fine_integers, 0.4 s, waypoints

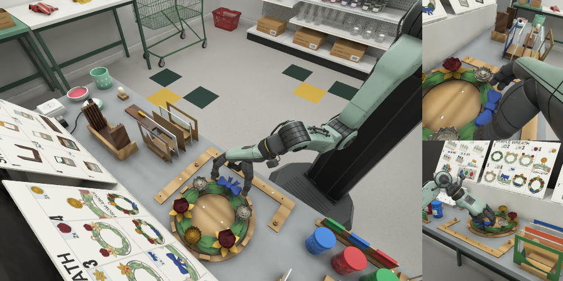R 683 -54 68, 39 20 -90, 40 -91 -3, 96, tips 20 -2 149, 31 113 150, 8 113 150, -13 48 78. Camera 933 227 711, -34 -56 -76, -86 52 1
68327,-5366,6803,-28870,-5995,-6594,9575,2000,-179,14857,3101,11281,14969,792,11331,14981,-1315,4832,7762

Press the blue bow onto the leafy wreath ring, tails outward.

72862,-680,9836,-29442,-4733,-6430,9460,1996,-148,14862,3107,11222,14972,847,11297,14974,-1315,4832,7962
